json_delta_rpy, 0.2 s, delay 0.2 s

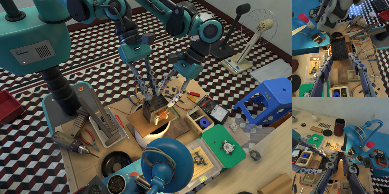R 719 313 422, 76 0 -64, 0 -100 0, 15. L 715 389 341, 6 -52 -85, -100 -6 -4, 54. Camera 953 128 828, -46 33 -82, 52 85 5

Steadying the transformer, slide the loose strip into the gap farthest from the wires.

{"right": {"position": {"x": 0.1, "y": 0.4, "z": -1.1}, "grip": 0.09}, "left": {"grip": 0.44}}
